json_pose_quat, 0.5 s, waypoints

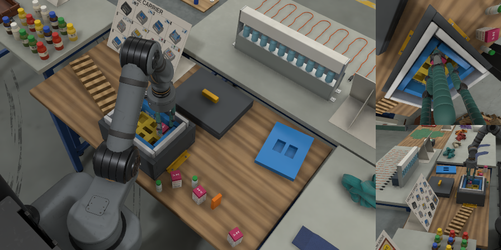R 529 206 137, 1 1 -100, -16 -99 -1, 45. Base. Camera -87 -429 1345, 45 38 -81, 66 -75 2
{"arm": {"position": [0.529, 0.206, 0.137], "rotation": [0.003, -0.997, 0.080, -0.004], "gripper": 0.045}, "base": [0.000, 0.000, 0.000]}

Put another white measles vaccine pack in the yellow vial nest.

{"arm": {"position": [0.509, 0.151, 0.201], "rotation": [0.000, -0.998, 0.067, -0.002]}}
